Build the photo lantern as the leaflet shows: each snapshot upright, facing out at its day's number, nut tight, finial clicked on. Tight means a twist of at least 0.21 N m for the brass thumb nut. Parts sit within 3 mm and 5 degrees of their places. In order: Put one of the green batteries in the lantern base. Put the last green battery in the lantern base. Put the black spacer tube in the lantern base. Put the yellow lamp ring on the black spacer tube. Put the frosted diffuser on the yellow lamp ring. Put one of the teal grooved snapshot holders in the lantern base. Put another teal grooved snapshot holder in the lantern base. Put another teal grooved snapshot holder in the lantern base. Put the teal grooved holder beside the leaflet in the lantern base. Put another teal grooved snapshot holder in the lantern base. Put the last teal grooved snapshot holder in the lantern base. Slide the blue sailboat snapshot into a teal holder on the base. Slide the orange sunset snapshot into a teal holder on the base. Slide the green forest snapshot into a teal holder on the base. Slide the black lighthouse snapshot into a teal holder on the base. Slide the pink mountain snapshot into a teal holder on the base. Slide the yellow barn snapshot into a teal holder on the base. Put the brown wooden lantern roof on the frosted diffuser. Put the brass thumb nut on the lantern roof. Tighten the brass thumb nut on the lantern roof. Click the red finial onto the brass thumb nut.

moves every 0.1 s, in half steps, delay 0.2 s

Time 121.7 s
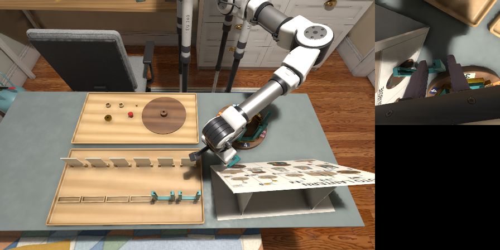C558 R533664317518597514434501575030e588583367

R500500500500500500469
hold
hold
hold
hold
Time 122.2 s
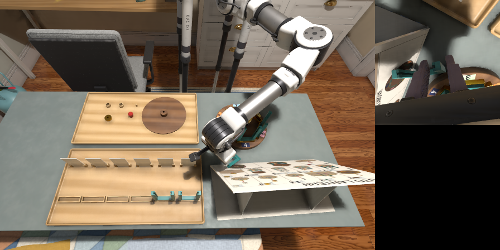C558 R533664317518597514434502575019e588583367

hold
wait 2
R500486500
R500470500
R500454500
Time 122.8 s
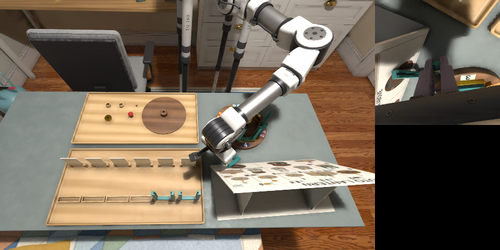C558 R533664317518597514434501575010e588583367

R500444500
R500430500
R502418502500500502500
R506402502496500506500
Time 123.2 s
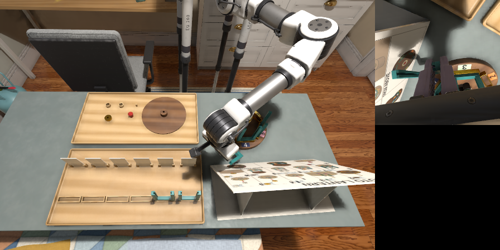C558 R533654317518597513434502575010e589579368

R514392504492502510500
R536396515488504518500
R559408527483504522500
R581432538481504526500
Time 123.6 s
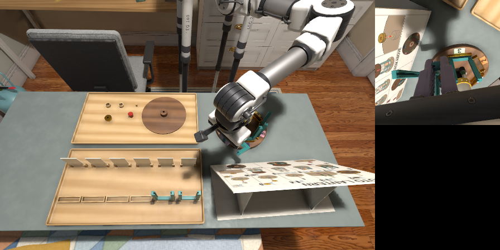C558 R535632317512599508435502576010e593568372

R591450546481504526500
R593462556481504526500
R588462566481506526500
R576462578483506526500e579546642
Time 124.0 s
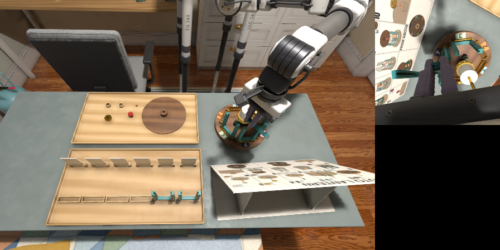C558 R552619326494600494437501578010e614564394

R562462590483506526500
R548464599483504526500
R535466607483504526500
R525478613483506528500
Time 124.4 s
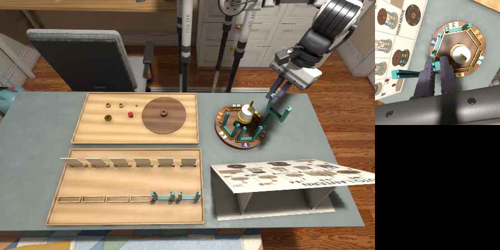C558 R568610344476595481441501580010e630573424

R519500609485506528500
R512542584487506526500
R505582552487506524500
R499602524
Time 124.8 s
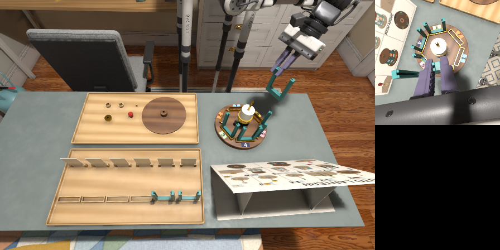C558 R573608366458586470443501582010e634589456

R498600508498502506500
R498588502
R500576500
R502562500
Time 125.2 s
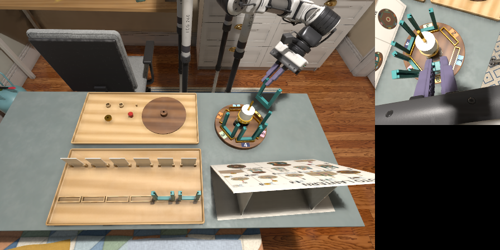C558 R573628371449580467445499584010e627612471

R500548500
R500526500
R500510500
hold
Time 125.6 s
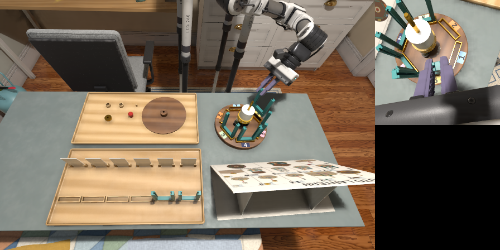C558 R573640371449580467445499584010e624620474

hold
hold
R500512502
R500526502
R500528502
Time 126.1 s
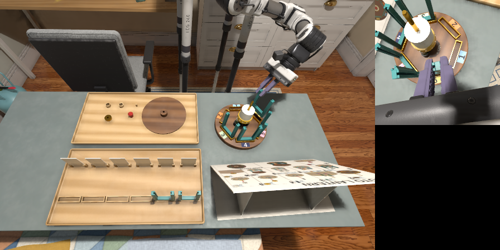C558 R573641371449580467445499584010e624620474

R500522500
R500514500
R500508500
R500508500
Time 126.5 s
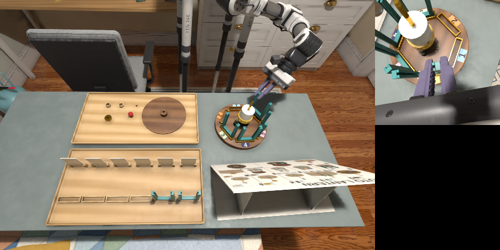C558 R573646371449580467445499584010e622623476

R500510500
R500508500
hold
hold
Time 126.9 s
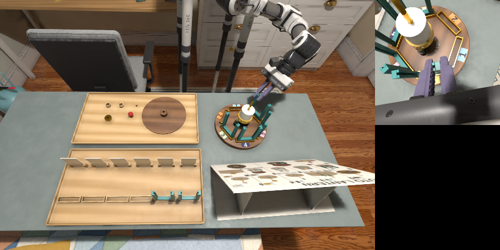C558 R573648371449580467445499584010e621624476

hold
R500504502
R500508502
R500510500
R500512500
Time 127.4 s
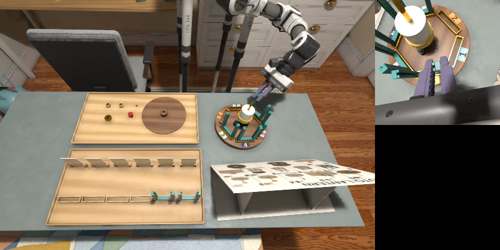C558 R573649371449580467445499584010e621624477

hold
hold
hold
R500500500500500500500
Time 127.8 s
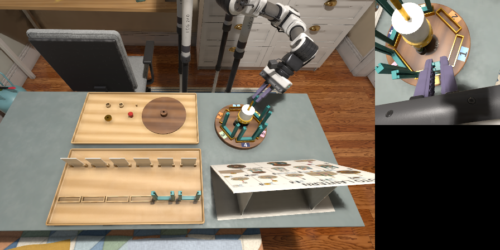C558 R573650372449580467445500584010e620625477

hold
hold
hold
R500500500500500500514
R500500500500500500512
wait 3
R500494500
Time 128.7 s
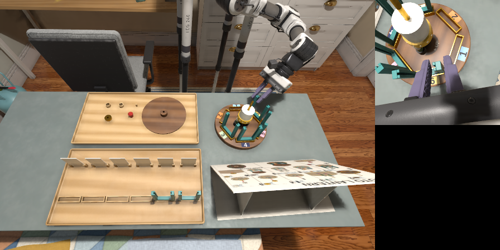C558 R573650372449580467445500584024e620625477

R500484500
R500470500502500500500
R500460500
R498444498
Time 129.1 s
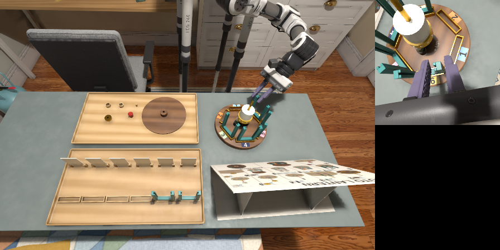C558 R573649372450580467445500584022e621624477

R494428494500500498500
R483420478500504492500
R465422459500510488503
R444448437502512484500
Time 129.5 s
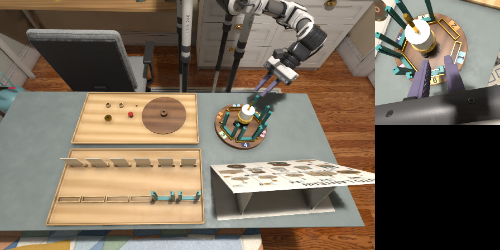C558 R573637371450580468445499583022e625617473

R430478418502512482500
R422502410502512484500
R420512410502512484500
R420514410502512484500
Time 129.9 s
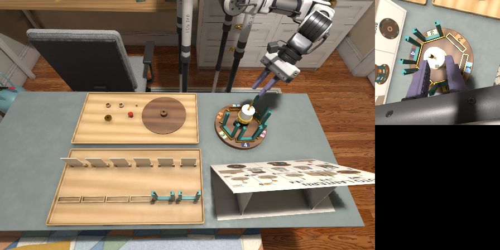C558 R562626359457586473452504588025e633602448

R422514408502514484500
R422516408502514484500
R422516410502512482504
R422516410504512482500e423478372
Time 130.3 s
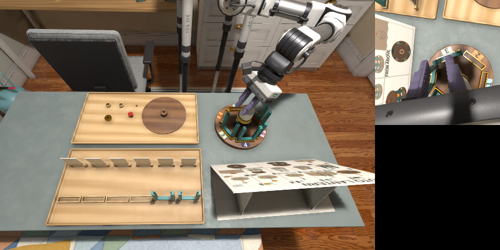C558 R545628340465591479461506592025e629592415

R422516410504514484505e413484382
R424516410504514486500
R424516408504514484500
R422516408504514484500
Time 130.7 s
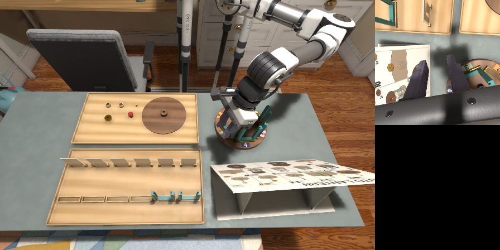C558 R529631321475596485471507596030e613586387

R422516410504514486500
R424516412506514486503
R426514412506514486500
R432514418504514486500
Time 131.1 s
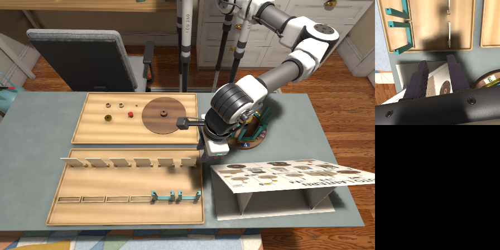C558 R512634302484598492482505598030e589583367

R438516424504512486500
R453528441504510488500
R467544457502508492500
R485552476500506494500
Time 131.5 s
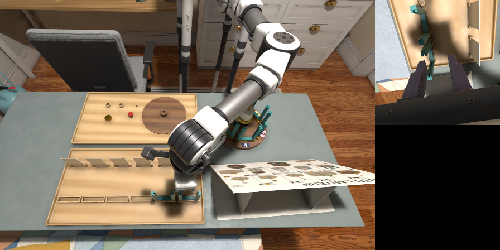C558 R497636284493600498492501600033e558582357

R496548490
R504534496
R504516498
hold
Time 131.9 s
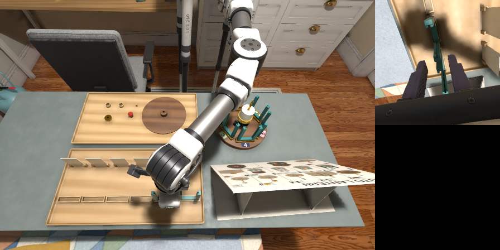C558 R492645279497600500497500600033e543587355

hold
hold
hold
R500522500
R500542500500502500500
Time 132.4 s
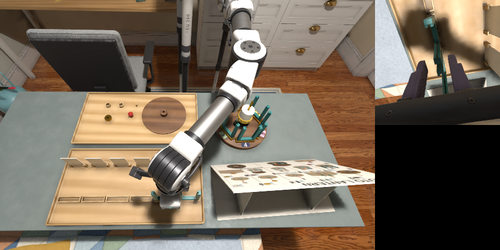C558 R493647279497600500497500600033e543588355

R500548500
R500536500
R500520500
hold
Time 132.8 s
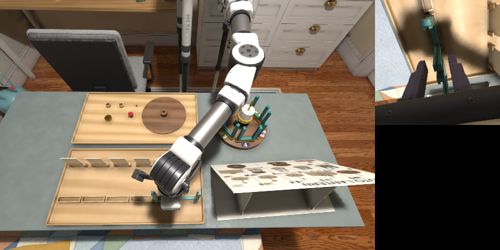C558 R493654279497600500498500600033e543591355

hold
R500500500500500500467
hold
hold
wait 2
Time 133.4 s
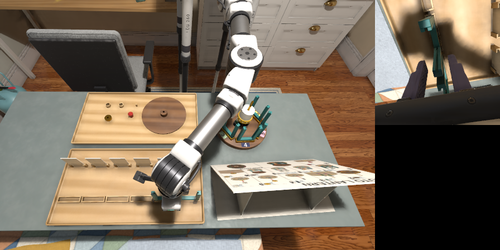C558 R493657279497600500498500600033e542592355

hold
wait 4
R500492500
R500484500
R500474500
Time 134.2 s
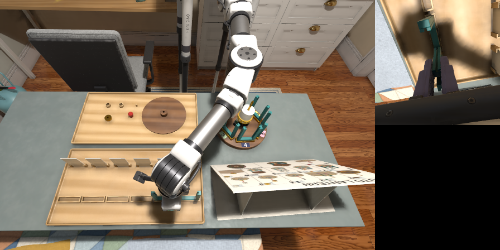C558 R493657279497600500498500600011e542592355

R500466502
R500446504500504500500
R502426508500510500500
R507410528502530500500
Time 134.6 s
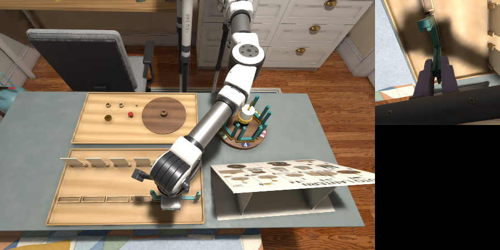C558 R493652279497600500498500600011e543590355

R511406552502552500500
R516424580500562500500
R521446603500564500500
R525464617502566502500
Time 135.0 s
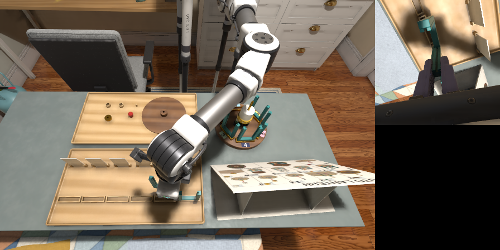C558 R494634284497600500519500598011e551581356

R529470621504566500500
R537474619504566500500
R545474613502566500500e583498534
R557474607502566500500e585504540
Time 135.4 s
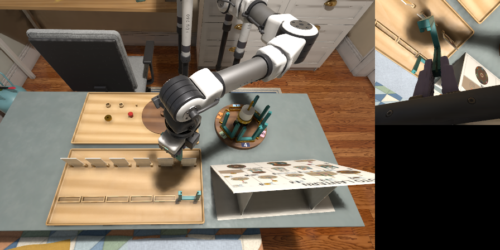C558 R499625308498600501562501579011e573575361

R568474602502566500500
R580474594502566500500e589478560
R586476588504566500500e588470570
R592476582502566500500e588474580
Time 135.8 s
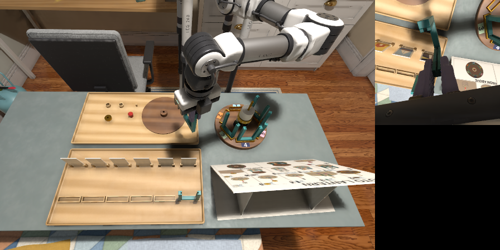C558 R510619330499600502591501541011e591575370

R594484576502564500500e584478588
R590508570502564500500e576504584
R581538562502562500500
R555568541502552500500
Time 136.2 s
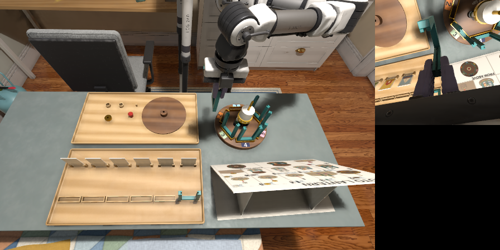C558 R529615348500600502600500495011e610569387

R528586521502538498500
R508586506500520498500
R502576502500506500500
R502562500
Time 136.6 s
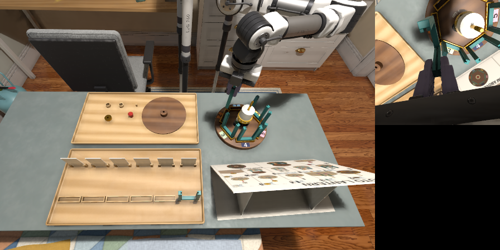C558 R541627357501600503591500458011e620579398

R500548500
R498526500
R500510500
hold
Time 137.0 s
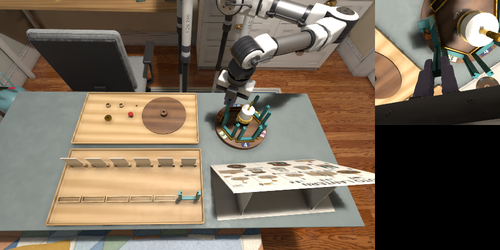C558 R542641358501600503590500456011e621586398

hold
hold
R498516500
R498532500
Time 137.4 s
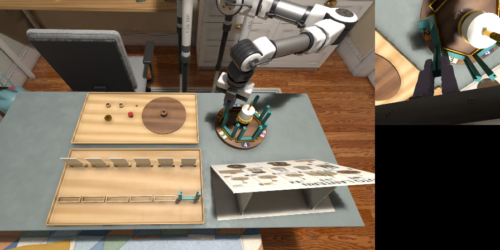C558 R542642358501600503590500456011e621587398

R498534498
R498526500
R500516500
R500508500
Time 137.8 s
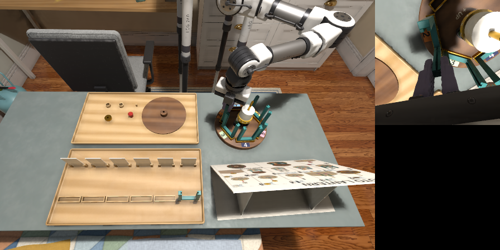C558 R541648357501600503590500456011e621589398

R500508500
R500510500
R500508500
hold
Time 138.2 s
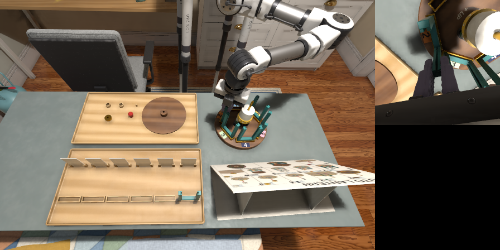C558 R541650357501600503590500456011e621591398

hold
hold
R500504500
R500508500
R500510500
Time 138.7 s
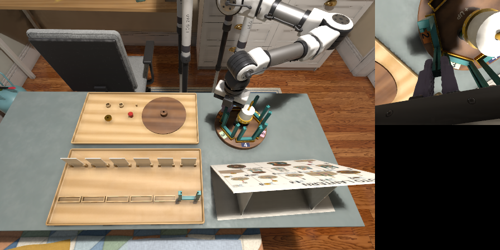C558 R541651357501600503590500456011e621591398

R500512500
hold
hold
R500500500
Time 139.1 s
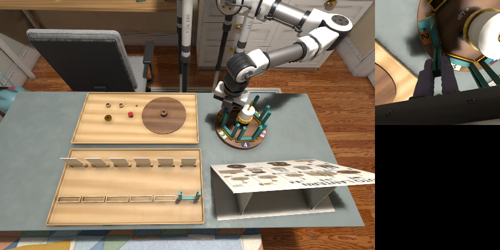C558 R541653357501600503590500456011e621592398

hold
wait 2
R500502500500500500515
R500500500500500500510
hold
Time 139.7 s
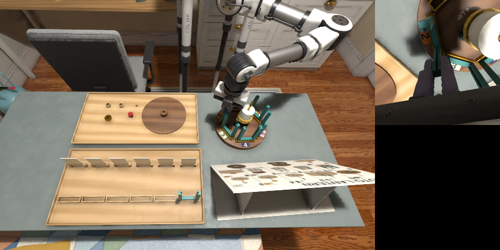C558 R541653357501600503590500456011e621592398

hold
hold
hold
hold
